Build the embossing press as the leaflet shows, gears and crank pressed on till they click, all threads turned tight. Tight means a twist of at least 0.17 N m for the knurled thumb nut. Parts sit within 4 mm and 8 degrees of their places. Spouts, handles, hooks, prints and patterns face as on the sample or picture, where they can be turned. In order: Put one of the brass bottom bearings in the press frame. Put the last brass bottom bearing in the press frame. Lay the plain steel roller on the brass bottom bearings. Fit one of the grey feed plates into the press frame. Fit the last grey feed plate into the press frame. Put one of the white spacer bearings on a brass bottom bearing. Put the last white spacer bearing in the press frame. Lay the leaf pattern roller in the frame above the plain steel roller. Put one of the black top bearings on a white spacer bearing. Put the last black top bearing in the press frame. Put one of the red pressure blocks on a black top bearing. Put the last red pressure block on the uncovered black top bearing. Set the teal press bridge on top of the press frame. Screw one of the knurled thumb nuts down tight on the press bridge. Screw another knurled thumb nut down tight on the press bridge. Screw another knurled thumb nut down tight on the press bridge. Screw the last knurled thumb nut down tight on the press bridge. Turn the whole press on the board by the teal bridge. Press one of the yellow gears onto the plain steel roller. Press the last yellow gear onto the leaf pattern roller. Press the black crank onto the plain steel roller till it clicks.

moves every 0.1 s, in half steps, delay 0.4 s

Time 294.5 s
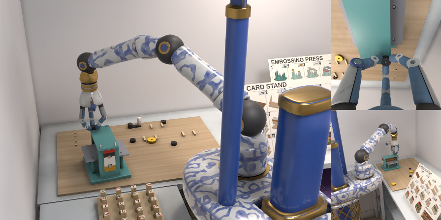C525 R433693628499600499406499534019t500483646i515509646m485509646e508610601

R500500500500608500500
R500500500500608500500
R500500500500608500500e495496489
R500500500500608500500
R500500500500606500500
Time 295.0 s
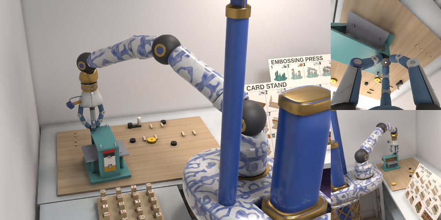C525 R433693628499600499482500598019t500483646i515509646m484509646e505608596

R500500500500594500500
R500500500500576500500
R500500500500546500500
hold
hold
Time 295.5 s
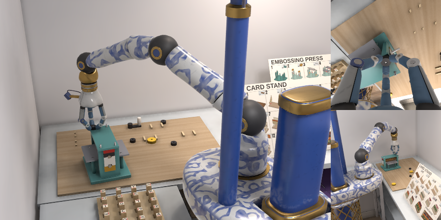C525 R433693628499600499573501568019t500483646i515508646m485509646e502607592

hold
R500500500500524500500t500519489i475489484m522482483
R500500500500546500500t500528482i466484473m532477471
R500498500500534500500t500529481i465484472m533477470
R500498500t500528482m532476471
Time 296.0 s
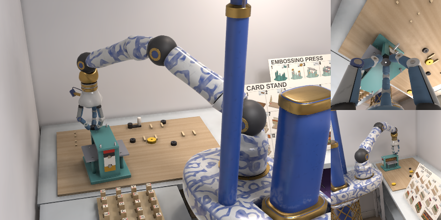C525 R433693628499600499589501545019t500483646i515508646m485510646e501607590

hold
hold
hold
hold
R502496499
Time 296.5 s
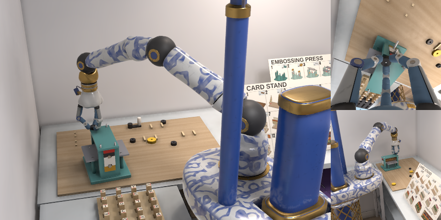C525 R433693628499600499597501524017t500484645i515508645m486509646e501607589

hold
hold
R500496500500524500500
R500496500500546500500
R500496500502534499500
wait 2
R502496499501524502500
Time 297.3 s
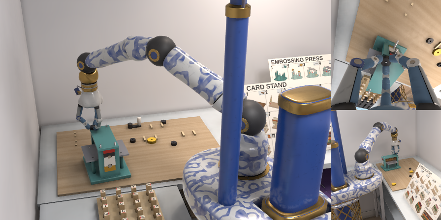C525 R433693628499600499598501518017t500484645i515508645m485509646e501607589

R502496499501546502500
R500496500500534500500
hold
Ri464485472m531475471
hold
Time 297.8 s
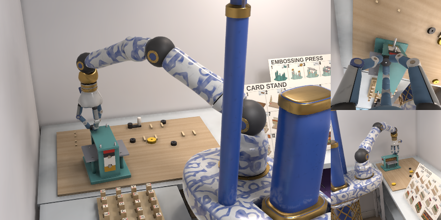C525 R433693628499600500600501496017t500484645i515508645m486509646e500607587

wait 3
R500494500i463486472m530474471
hold
hold
R500494500500518500500
R500494500500530500500
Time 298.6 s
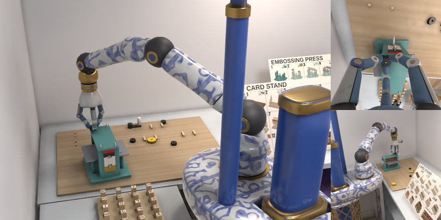C525 R433693628499600500598501482017t500484645i515507645m486510646e499607587

R500494500500522500500
hold
hold
R500494500500498500500t500521487i470489480m526482480
R500494500500490500500t500508497i489496495m509492495
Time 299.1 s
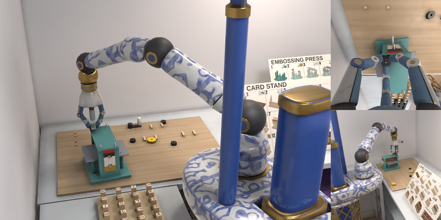C525 R433693628499600500595501469017t500484645i515508645m486509646e499607586

R502494499501470502500t500499500i501500500m499500500
R502496499501446502500i501500500m499500500
R500496500500424500500t500498499i501500499m499501499
R500498500499408498500t500499499i501500499m500501499
R503500501500400500500
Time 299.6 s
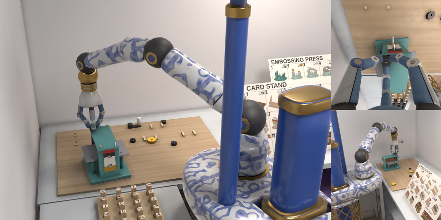C525 R433693628499600500597501475019t500483646i516509646m485510646e499608586

R502500499498398501500
R500500500500398500500e513504523
R500500500500402500500
R500498500500412500500
R500498500500428500500
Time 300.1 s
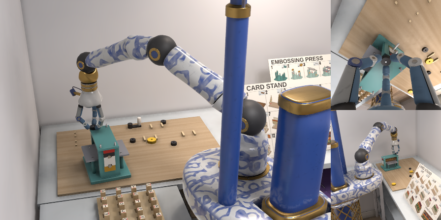C525 R433692628499600500585501552024t500480645i518510645m483511646e501607589

R500500500500458500500
hold
hold
hold
hold
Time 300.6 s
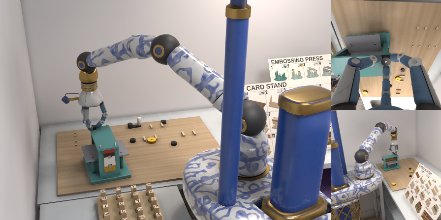C525 R433692628499600500522500597024t500480645i518509645m483511646e504607594

R502502499
hold
hold
R500500500
hold
hold
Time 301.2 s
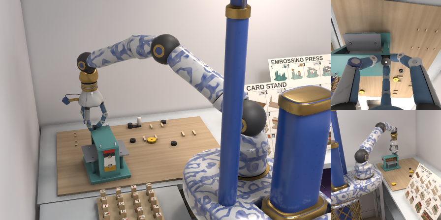C525 R433693628499600500520500598024t500480645i518509645m483511646e504607594

R500500500500502500500t500502501i498500501m502498501
R500500500500504500500
R500500500500510500500t500502501i498499501m503498501
R500500500500514500500t500498501i497498501m499500500
R500500500500518500500t500505498i493496497m508494496
R500500500500520500500t500517491i478488486m522486486
R500500500500522500500t500526484i469483475m532480475
R500498500500522500500t500521489i474487482m526484482
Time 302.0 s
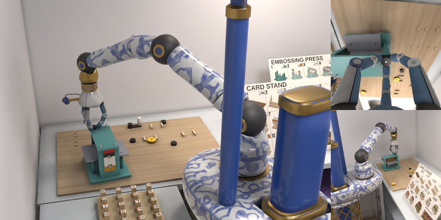C525 R433693628499600500524500597022t500481646i517510646m484510647e504607594

R500498500500514500500t500521488i473487481m526482480
Rt500524486i469486478m528480477
Rt500526484i466485474m531478473
Rt500528483i464485472m532477472
R500498500500504500500
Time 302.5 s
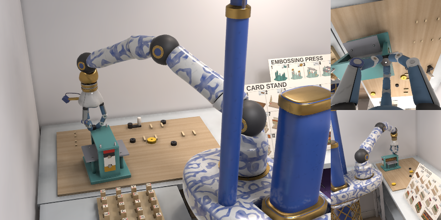C525 R433693628499600500542501591018t500483645i516506645m487511646e503607593

R500498500500524500500m531476472
R500498500500542500500
R500498500500532500500
R500498500500514500500i463488472m529473471
Rt500524485i466492476m526473475
Rt500527483i463490473m528471471
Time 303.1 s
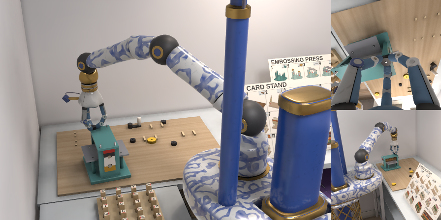C525 R433693628499600500550501586018t500484645i516505645m488512645e503607592

Ri463491473m528470471
hold
R502496499i462492473
Rt501527483m527469471
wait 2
R502496499500516500500t501527483i462493473m527468471
R502496499500528500500
R502496499500522500500t501527483i461494473m526467470
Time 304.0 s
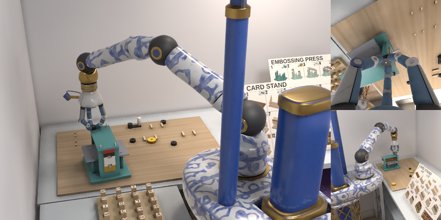C525 R433693628499600500562501578017t500484645i516504645m489513645e502607592

hold
Rt501527482i461496473
Rt501527482m526466469
R502496499500504500500
R502496499500518500500t501527482i461497473m526465469
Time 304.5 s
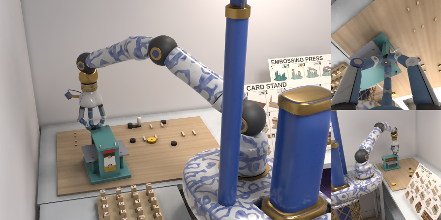C525 R433693628499600499572501569017t500484645i516504645m489513645e502607591

R502496499500528500500t501527482
R502496499501522502500t501527483m525464469
Rt501527483i460498474
R502496499500504500500t502527483
Rt502527483i461498474
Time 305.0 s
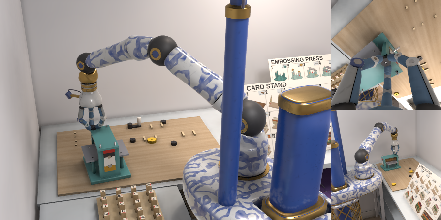C525 R433693628499600499577501563017t500484645i516504645m488513645e502607591

Rt502527483m526464469
R503496498500500500500t501521488i468496481m524470476
R503496498500488500500t500508497i490498496m509491495
R503496498500478500500t500499500i501500500m500501500
R503496498500476500500i501500500
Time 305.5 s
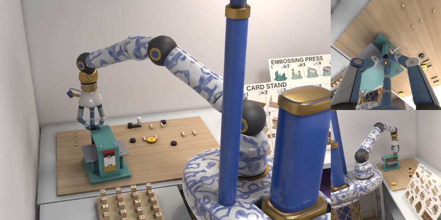C525 R432693628499600500581501559017t500484645i515506645m487512646e502607591

R502498499500478500500t500499499i501500499m499501499
R502496499500482500500t500499499i500501499m499501499
R500492500500486500500t500495500i504503499m495502500
R500484500500492500500t500493501i505505500m494501501
R500476500t500495501i504505501m494500501
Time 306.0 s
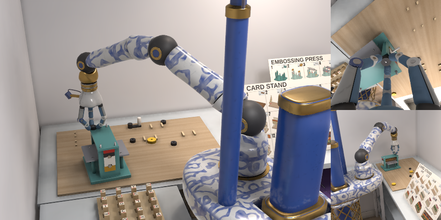C525 R433693628499600500571501570022t500481646i518506646m486513646e502607591

R502470499m496499501
R500470500
R501480502t500499500
R501492502i500501500m499499500
R500498500
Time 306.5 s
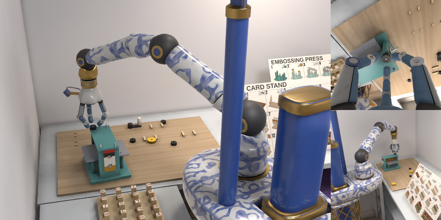C525 R433689628499600500565501576034t500475646i522511646m480514646e503606591

hold
hold
hold
hold
hold
hold
